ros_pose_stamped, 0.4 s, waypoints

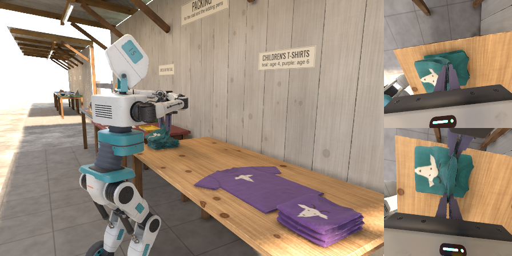R 516 67 148, 3 7 -100, 94 -35 0, 7. L 561 189 148, -3 -7 -100, 94 -35 0, 7. Base. Camera -883 -1317 506, 76 63 -18, 64 -77 0
right_pose: {position: {x: 0.5159, y: 0.0670, z: 0.1482}, orientation: {x: -0.820, y: -0.570, z: -0.033, w: 0.022}}
right_gripper: {position: 0.0071}
left_pose: {position: {x: 0.5612, y: 0.1893, z: 0.1477}, orientation: {x: 0.822, y: 0.568, z: -0.032, w: 0.021}}
left_gripper: {position: 0.0068}
base: {forward: 0.0000, left: 0.0000, turn_left: 0.000}

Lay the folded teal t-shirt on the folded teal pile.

right_pose: {position: {x: 0.5227, y: 0.0638, z: 0.1372}, orientation: {x: -0.824, y: -0.565, z: -0.034, w: 0.025}}
right_gripper: {position: 0.0055}
left_pose: {position: {x: 0.5691, y: 0.1858, z: 0.1372}, orientation: {x: 0.824, y: 0.565, z: -0.030, w: 0.021}}
left_gripper: {position: 0.0041}
